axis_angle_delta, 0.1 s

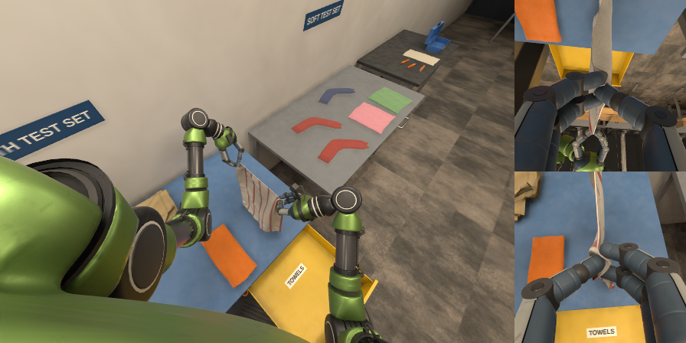R 424 49 1187, 33 62 -71, 89 -46 2, 0, tips 0 -4 141, 12 8 145, -12 4 144. L 530 267 1188, -23 -48 -85, 90 -43 0, 0, tips 0 3 142, 12 -5 144, -12 -3 144. Base. Head 20 55. Camera 102 26 1823, 54 20 -82, 34 -94 0

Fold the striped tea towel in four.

right position: 0.0 0.0 0.0; thumb: 0.0 2.0 -1.3; index: 0.0 -2.0 -1.1; middle: 0.0 -1.6 -0.8
left position: 0.0 0.0 0.0; rotation: -0.70 0.71 -0.12 0.1; thumb: 0.0 -2.1 -1.4; index: 0.0 1.7 -0.9; middle: 0.0 1.6 -0.9
base: 0.0 0.0 0.0
